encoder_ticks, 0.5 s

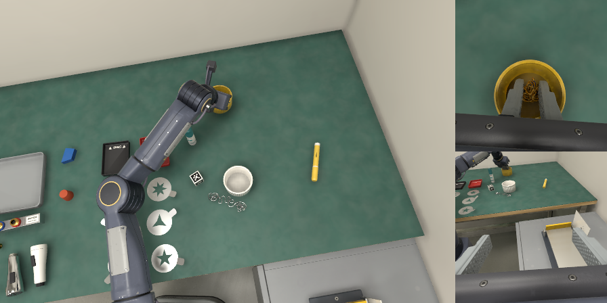R joints -15 19 -13 95 55 77 69, 444 -30 245, -4 93 -36, 100 6 4, 110. L joints -75 -66 -72 50 76 -69 15, 215 890 38, 22 52 -83, 92 -38 0, 20. Torso joints 458. Camera 294 357 880, -6 37 -93, 100 2 -5
1882,2261,1902,3129,2678,2922,2838,110,1190,1295,1226,2621,2918,1260,2220,20,458

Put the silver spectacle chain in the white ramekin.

1882,2261,1902,3129,2678,2922,2838,110,1188,1320,1238,2614,2929,1236,2215,20,459
